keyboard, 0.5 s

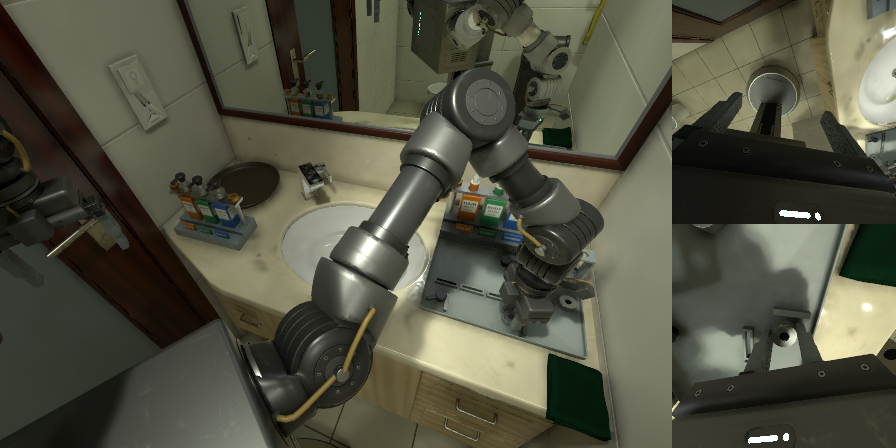R 329 667 346, 0 100 0, -5 0 -100, 33. L -425 347 305, 0 100 0, 84 0 55, 110. Base. Camera 690, -6 71 70, 100 9 0

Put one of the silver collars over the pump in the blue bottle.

R> d1 r21 w5 q4 x6
